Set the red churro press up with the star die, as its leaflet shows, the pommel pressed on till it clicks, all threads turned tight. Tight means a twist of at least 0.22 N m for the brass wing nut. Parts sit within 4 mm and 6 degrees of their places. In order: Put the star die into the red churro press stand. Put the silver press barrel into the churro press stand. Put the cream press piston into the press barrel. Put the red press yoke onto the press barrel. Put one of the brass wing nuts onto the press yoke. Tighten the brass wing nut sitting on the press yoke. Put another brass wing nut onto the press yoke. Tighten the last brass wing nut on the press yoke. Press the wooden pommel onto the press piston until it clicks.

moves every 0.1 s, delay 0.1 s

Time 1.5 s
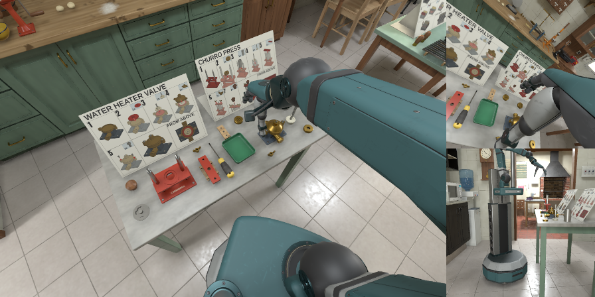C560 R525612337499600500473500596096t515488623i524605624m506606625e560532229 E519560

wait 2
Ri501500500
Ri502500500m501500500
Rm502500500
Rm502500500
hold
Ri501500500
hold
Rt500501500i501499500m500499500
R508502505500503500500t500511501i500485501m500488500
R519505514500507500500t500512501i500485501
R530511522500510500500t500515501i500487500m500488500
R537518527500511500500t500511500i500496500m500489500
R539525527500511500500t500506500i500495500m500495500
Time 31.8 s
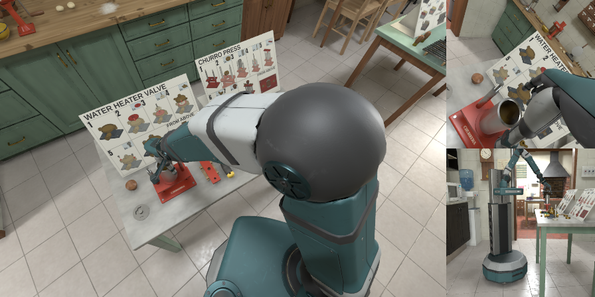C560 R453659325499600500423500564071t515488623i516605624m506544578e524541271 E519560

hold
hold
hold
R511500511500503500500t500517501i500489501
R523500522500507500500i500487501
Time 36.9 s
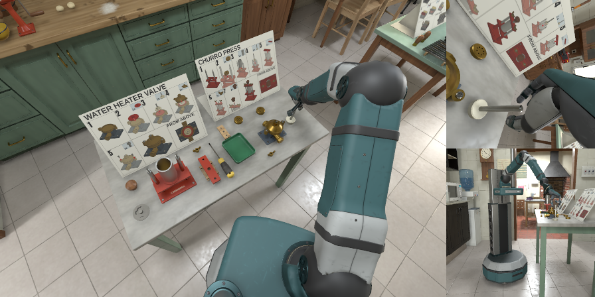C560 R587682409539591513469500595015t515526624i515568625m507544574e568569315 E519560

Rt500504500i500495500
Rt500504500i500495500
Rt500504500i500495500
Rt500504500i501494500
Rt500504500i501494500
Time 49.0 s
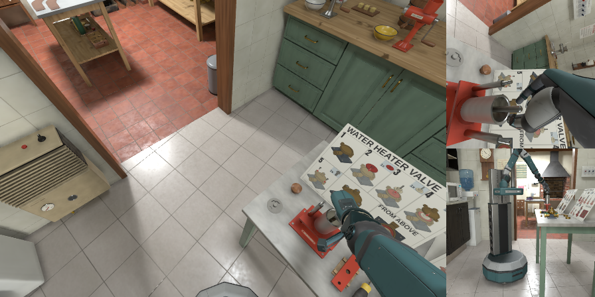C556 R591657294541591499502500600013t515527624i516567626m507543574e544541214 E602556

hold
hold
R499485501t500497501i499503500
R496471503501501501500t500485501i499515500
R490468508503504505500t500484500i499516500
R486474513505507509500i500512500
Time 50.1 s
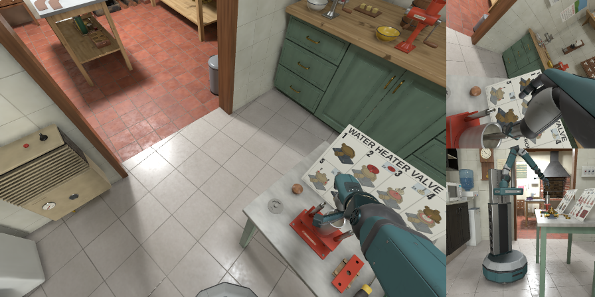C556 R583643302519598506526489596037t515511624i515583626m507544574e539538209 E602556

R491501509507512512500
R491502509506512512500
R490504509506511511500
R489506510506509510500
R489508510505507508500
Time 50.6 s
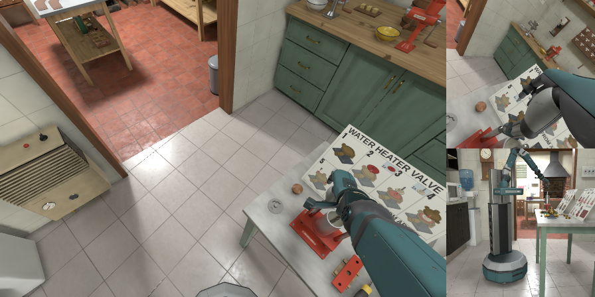C556 R577645307500599515548487587037t515511624i515583626m507544574e539539212 E602556

R490512510503504506500
R491514508502502504500
R494509505
hold
hold
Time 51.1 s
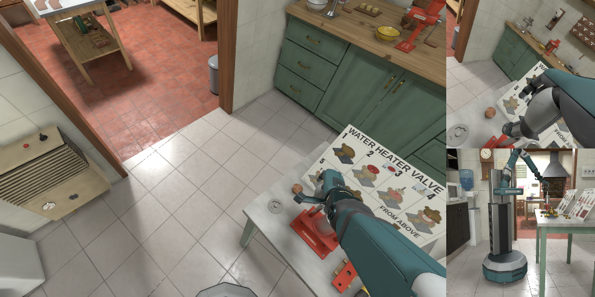C556 R573649310495598518552487584037t515511624i515583626m507544574e540541216 E602556

hold
hold
B497500497
B493500491
B487500483
B482500476
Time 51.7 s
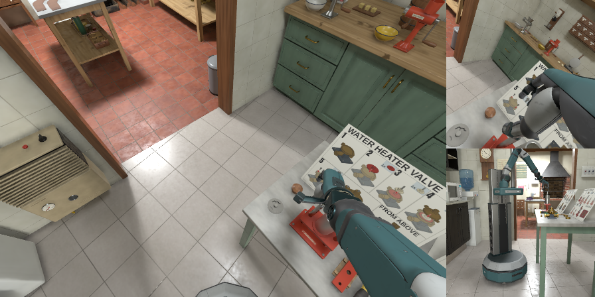C556 R573649310495598518552487584037t515511624i515583626m507544574e539541216 E602556

R500500500 B477501470
B472501463
R501500499 B466501458
R500500499500501500500 B461502453
B458502446
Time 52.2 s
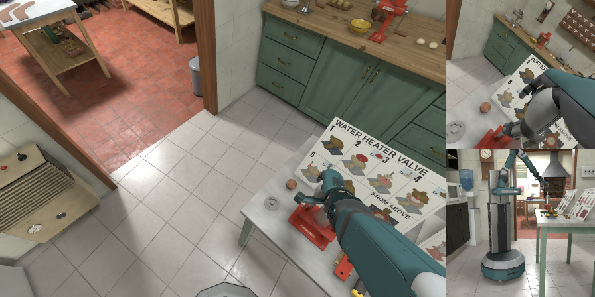C556 R573649310495598518552487584037t515511624i515583626m507544574e538541216 E602556

B454502441
R501500500500500500500 B450503436
B446503431
B443504428
B440504424
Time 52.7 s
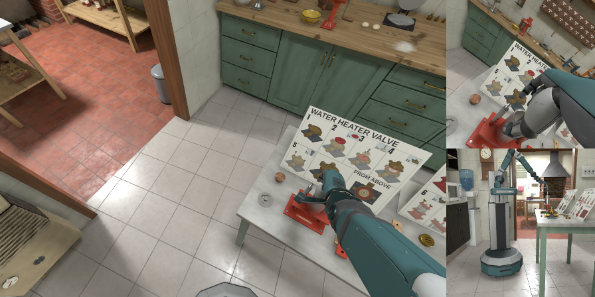C556 R574649310495598518553487584037t515511624i515583626m507544574e538541216 E602556

R501500500 B437505421
B435505419
B435505417
B433506415
B432506414
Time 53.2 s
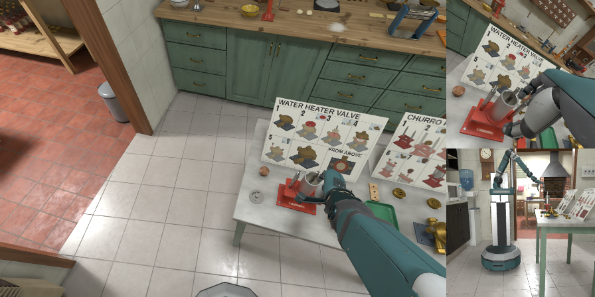C556 R574649310495598518553487584037t515511624i515583626m507544574e537541216 E602556

B432506416
B432506416
R501500500 B432506415
B434506418
B436505419
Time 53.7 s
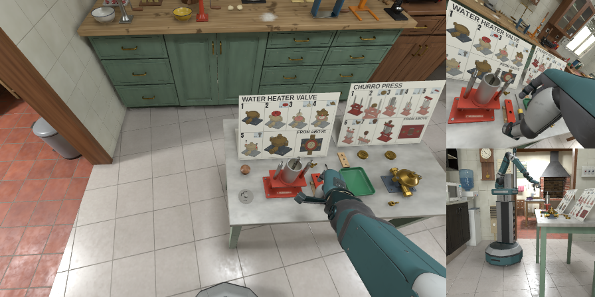C556 R574649310495598518553487584037t515511624i515583626m507544574e537541216 E602556

B438505422
B439505423
B441505426
B444504431
B448504436
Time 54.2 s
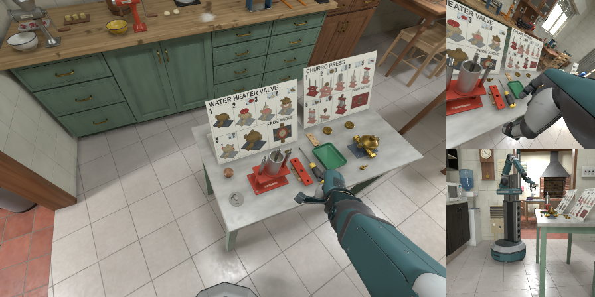C556 R574649310495598518553487584037t515511624i515583626m507544574e538541216 E602556

B452504439
R500500500 B456503445
B460503453
B464502458
B469502465
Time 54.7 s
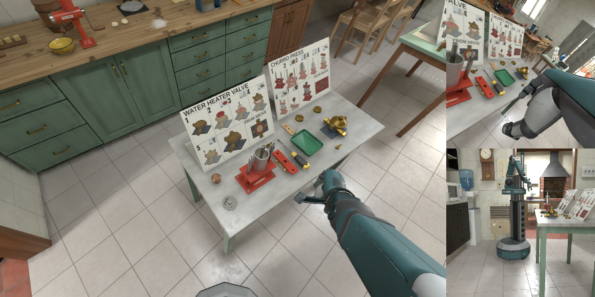C556 R574649310495598518553487584037t515511624i515583626m507544574e539541216 E602556

B475502472
R500500500 B480501478
B485501485
B490501489
R500500500 B495501495
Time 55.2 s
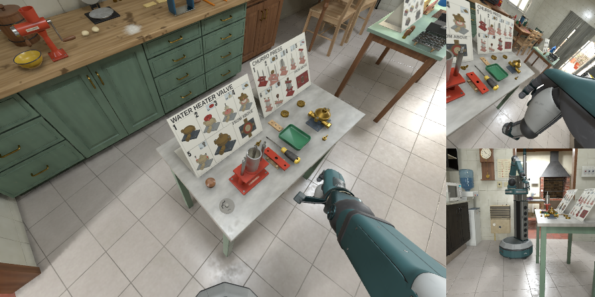C556 R574649310495598518553487584037t515511624i515583626m507544574e540541216 E602556

hold
hold
hold
R500504514501500501500 B500500500
R499510529501500502500
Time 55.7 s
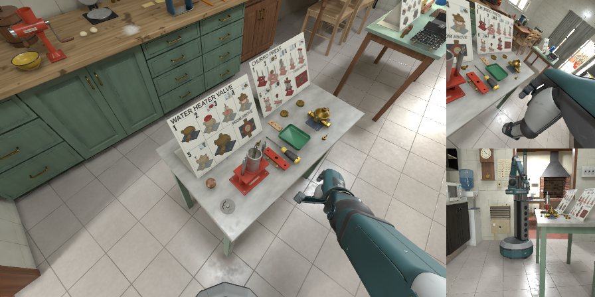C556 R573649311494598519553487584037t515511624i515583626m507544574e540542218 E602556

R499520539502502505500
R500528541503505507500
R500534540504507508500
R500538538505507509500
R500541536505508509500
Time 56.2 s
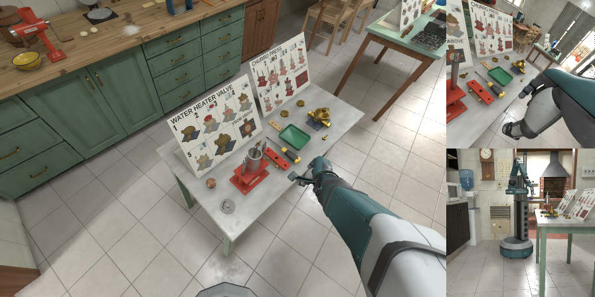C556 R573663331485596523560490579037t515511624i515583626m507544574e545556237 E602556

R500541535505509509500
R500540535505509510500
R500540536505509510500
R500536536504508508500
R500531536504506507500
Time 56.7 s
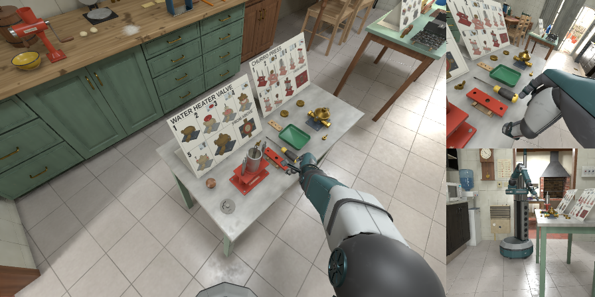C556 R572684351473590533573497569037t515511624i515583626m507544574e548578253 E602556

R500525534503505505500
R500519529502503504500
R500515523502502502500
R501513516
R501508508501500500500
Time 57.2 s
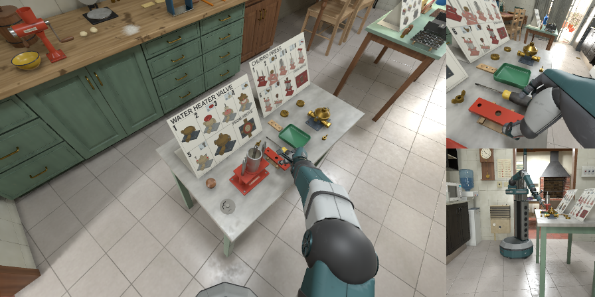C556 R571695367468587538576500564037t515511624i515583626m507544574e549596261 E602556

hold
hold
hold
hold
hold
R496511504
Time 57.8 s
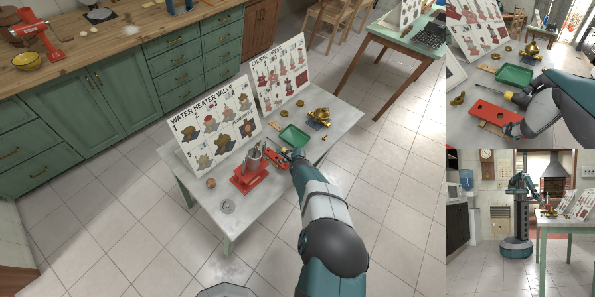C556 R571696368468587538576500564037t515511624i515583626m507544574e549597261 E602556

R492521509500499500500
R491526511500498500500
R492523510
R493518507501499500500
R495513505
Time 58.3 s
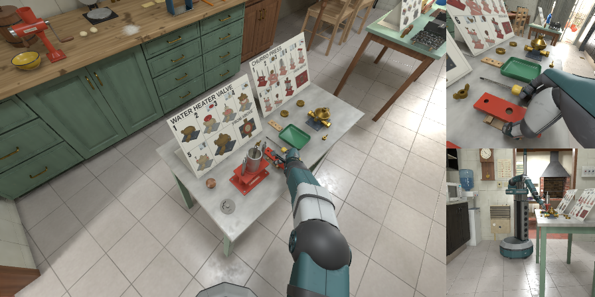C556 R568707372467587537575500566037t515511624i515583626m507544574e547610264 E602556

R497507503
R499502501500500500500
hold
hold
Rt500507500i500496499
hold
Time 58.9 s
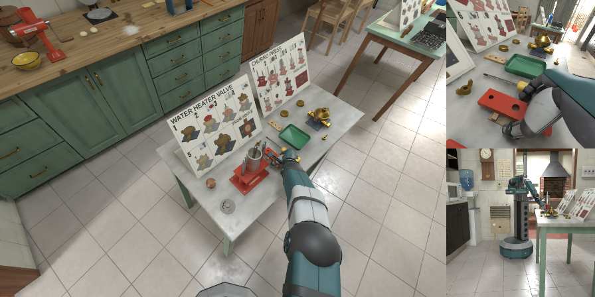C556 R566709373467587537575500567037t515511624i515583626m507544574e547613264 E602556

Ri500495500
Rt500504500i500495500
Rt500503500i500495500
Rt500503500i500495500
Rt500503500i500496500
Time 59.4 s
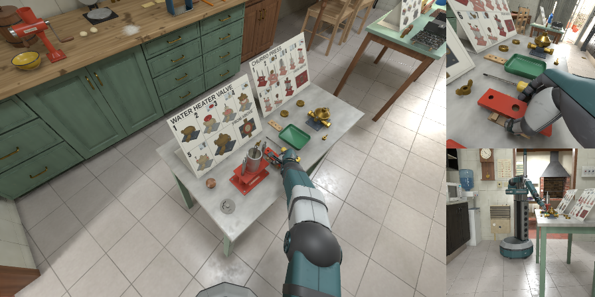C556 R566709373467586537575500567025t515519624i515575625m507544574e547613264 E602556

Rt500503500i500496500
Rt500504500i500496500
Rt500499500i500499500
Rt501507499i501493499m500500499
Rt501516496i502484496m500500497
Rt502524494i503477494
Rm500500497
Rt502523494i503477493m500500497
Rm500500497
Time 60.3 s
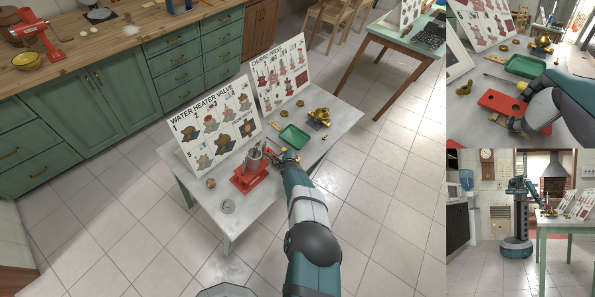C556 R567709373467586537575500567019t515523624i515570625m507544569e547613264 E602556

Rm500500497
R500497500m500500497
R500485498
R500470495m500500497
R501458486
R502453478500501500500
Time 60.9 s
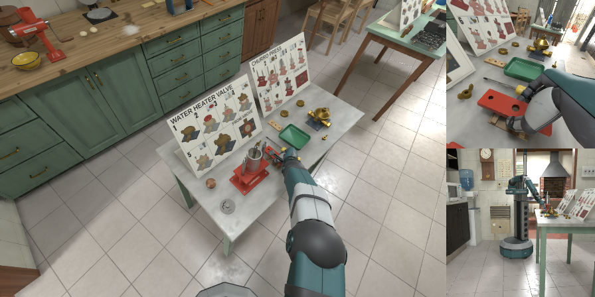C556 R567701372467586538575500566019t515523624i515569625m507544565e547601262 E602556

R502450477m500501498
R500448479499501500500
R500448482499501501500
R500447483
R500447483499501500500
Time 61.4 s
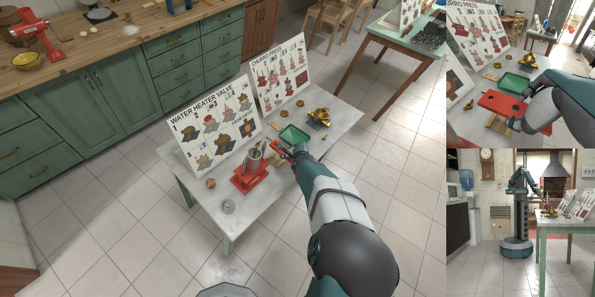C556 R568675361467586539576500565020t515523624i515569625m507545563e546574252 E602556

R500447484
R500449483499501500500
R501453483
R501460483500501500500
R500467483500501500500
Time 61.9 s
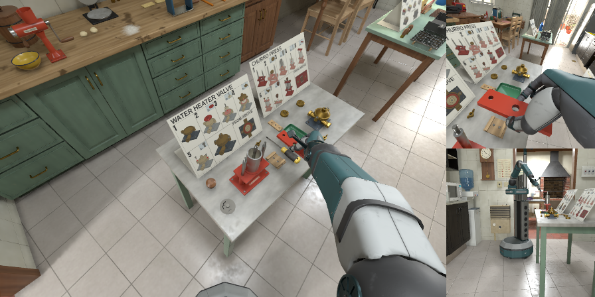C556 R569649352468586539577500563020t515523624i515569625m507545563e543557239 E602556

R500476484
R500483486499501500500
R500491492
R500497497
hold
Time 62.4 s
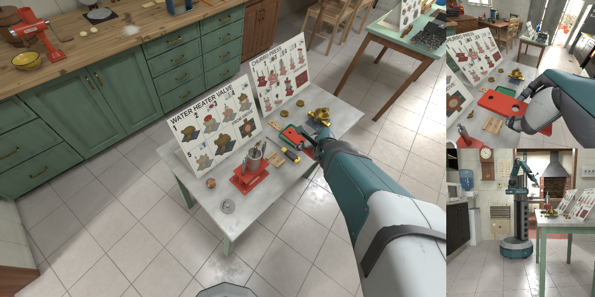C556 R569640346469586539578500562020t515523624i515569625m507545563e542551232 E602556

hold
hold
B503500503
B507500507
B512500512
B517500517
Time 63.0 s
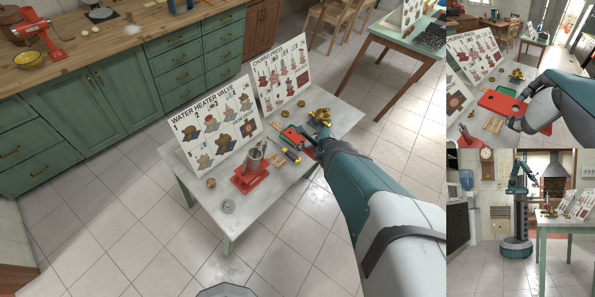C556 R569640346469587539578500562020t515523624i515569625m507545563e542551232 E602556

B523500523
R500499500 B528501528
R500499500 B533501532
B537501535
B542501540
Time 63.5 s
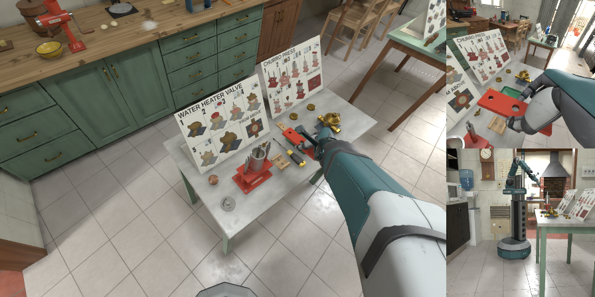C556 R569640346469587539578500562020t515523624i515569625m507545563e543551232 E602556

B546502547
R499500500 B550502552
R499500500500500500500 B554503554
B558503557
B561503561
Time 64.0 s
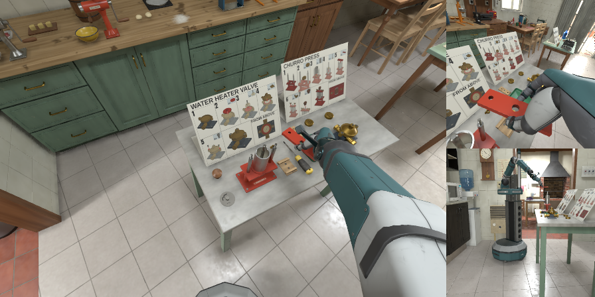C556 R568640346468587539578500562020t515523624i515569625m507545563e544551232 E602556

B564504564
B566504568
B569505569
B572505572
B573505573
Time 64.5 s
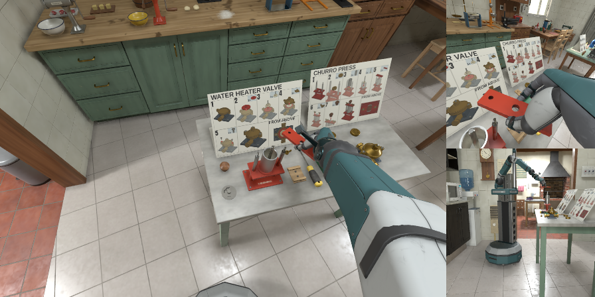C556 R568640346468587539578500562020t515523624i515569625m507545563e544551232 E602556

R500500500 B574505573
B575506575
B576506577
B577506576
B577506575
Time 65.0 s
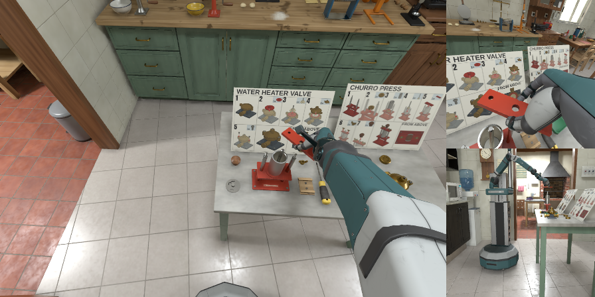C556 R568640346468586539578500562020t515523624i515569625m507545563e544551233 E602556

B576506576
B575506575
B574506573
Rt503524493i503478493 B573505571
B571505569
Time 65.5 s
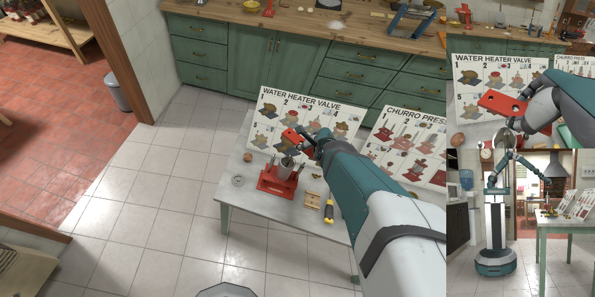C556 R568640346468586539578500563020t515523624i515569625m507545563e544551232 E602556

B569505568
B566505566
B563504561
B561504558
B557504555
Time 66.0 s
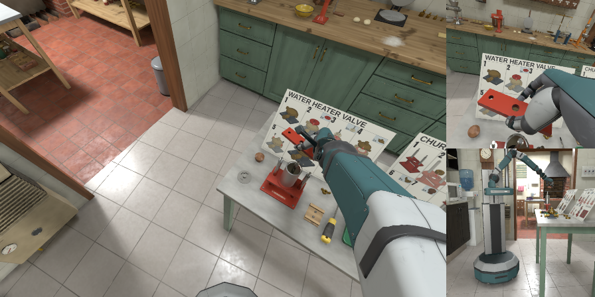C556 R568640346468586539578500563019t515523624i515570625m507545563e544551232 E602556

R500499500 B553503551
B549503545
B546502542
B542502538
B537501533
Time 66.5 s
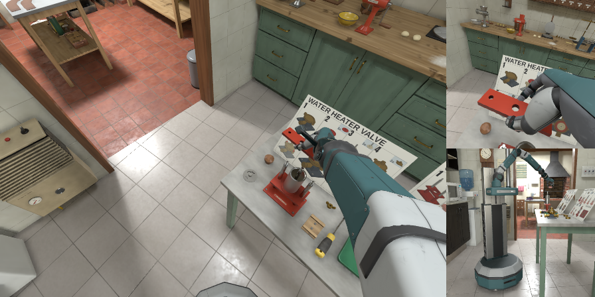C556 R568640346468586539578500562019t515523624i515570625m507545563e543551232 E602556

B532501529
B526501523
B522501519
R500499499 B517500514
R501499499 B512500509
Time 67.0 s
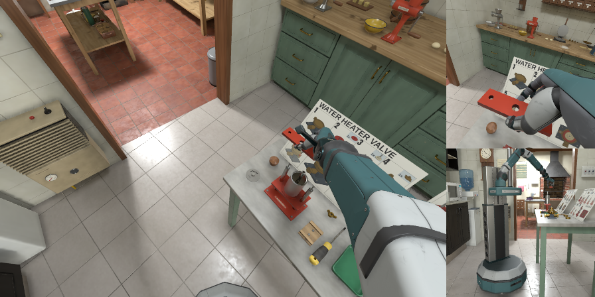C556 R568640346468587539578500562019t515523624i515570625m507545563e542551232 E602556

B507500506
hold
R500500500
hold
hold
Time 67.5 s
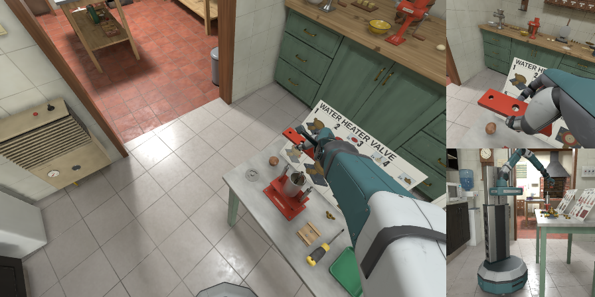C556 R569640346469587539578500562019t515523624i515570625m507545563e542551232 E602556

hold
hold
hold
hold
hold
